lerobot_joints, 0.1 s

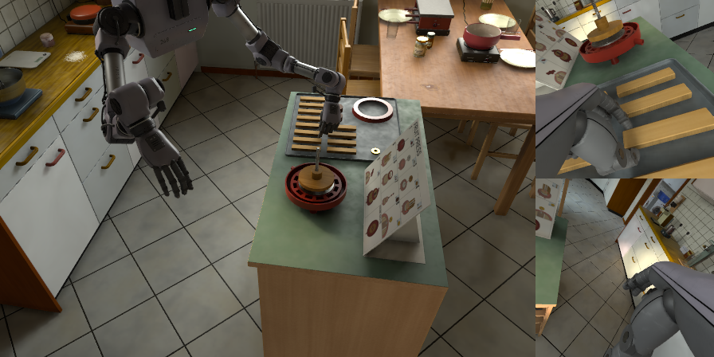R joints 41 28 99 29 -102 4, 593 -425 1182, 0 0 -100, 100 0 0, 96, tips 15 -12 123, 26 105 124, 5 106 125, -16 106 122, -40 102 103. L joints 12 29 75 64 -77 -51, 458 380 819, -19 -15 -97, -72 70 4, 13, tips 15 -27 125, 22 -67 125, 5 -44 74, -11 -40 67, -27 -37 59. Torso joints 784. Base. Camera 1364 -830 1929, -53 51 -67, 72 70 -3
{"right_j1.pos": 41.0, "right_j2.pos": 28.4, "right_j3.pos": 99.2, "right_j4.pos": 29.0, "right_j5.pos": -102.1, "right_j6.pos": 4.4, "right_grip.pos": 100, "right_thumb_x.pos": 15.0, "right_thumb_y.pos": -12.1, "right_thumb_z.pos": 123.1, "right_index_x.pos": 25.9, "right_index_y.pos": 105.4, "right_index_z.pos": 124.4, "right_middle_x.pos": 5.0, "right_middle_y.pos": 106.3, "right_middle_z.pos": 125.3, "right_ring_x.pos": -16.1, "right_ring_y.pos": 106.2, "right_ring_z.pos": 121.7, "right_little_x.pos": -39.7, "right_little_y.pos": 102.0, "right_little_z.pos": 103.2, "left_j1.pos": 12.2, "left_j2.pos": 28.8, "left_j3.pos": 74.9, "left_j4.pos": 63.8, "left_j5.pos": -77.1, "left_j6.pos": -51.1, "left_grip.pos": 14, "left_thumb_x.pos": 15.4, "left_thumb_y.pos": -26.8, "left_thumb_z.pos": 124.7, "left_index_x.pos": 22.2, "left_index_y.pos": -66.6, "left_index_z.pos": 125.5, "left_middle_x.pos": 5.0, "left_middle_y.pos": -43.6, "left_middle_z.pos": 74.5, "left_ring_x.pos": -11.3, "left_ring_y.pos": -39.9, "left_ring_z.pos": 66.5, "left_little_x.pos": -27.0, "left_little_y.pos": -37.2, "left_little_z.pos": 59.2, "t1.pos": 783.8, "forward.pos": 0.0, "left.pos": 0.0, "turn_left.pos": 0.0}

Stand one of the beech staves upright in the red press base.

{"right_j1.pos": 41.0, "right_j2.pos": 28.5, "right_j3.pos": 99.2, "right_j4.pos": 29.0, "right_j5.pos": -102.1, "right_j6.pos": 4.4, "right_grip.pos": 100, "right_thumb_x.pos": 15.0, "right_thumb_y.pos": -12.0, "right_thumb_z.pos": 123.1, "right_index_x.pos": 25.9, "right_index_y.pos": 105.4, "right_index_z.pos": 124.4, "right_middle_x.pos": 5.0, "right_middle_y.pos": 106.3, "right_middle_z.pos": 125.3, "right_ring_x.pos": -16.1, "right_ring_y.pos": 106.2, "right_ring_z.pos": 121.8, "right_little_x.pos": -39.7, "right_little_y.pos": 102.0, "right_little_z.pos": 103.2, "left_j1.pos": 12.2, "left_j2.pos": 28.6, "left_j3.pos": 74.3, "left_j4.pos": 63.7, "left_j5.pos": -76.7, "left_j6.pos": -51.6, "left_grip.pos": 0, "left_thumb_x.pos": 15.0, "left_thumb_y.pos": -31.7, "left_thumb_z.pos": 124.5, "left_index_x.pos": 22.2, "left_index_y.pos": -61.6, "left_index_z.pos": 125.5, "left_middle_x.pos": 5.0, "left_middle_y.pos": -43.6, "left_middle_z.pos": 73.9, "left_ring_x.pos": -11.3, "left_ring_y.pos": -39.9, "left_ring_z.pos": 66.8, "left_little_x.pos": -27.1, "left_little_y.pos": -37.1, "left_little_z.pos": 59.2, "t1.pos": 783.6, "forward.pos": 0.0, "left.pos": 0.1, "turn_left.pos": 0.0}
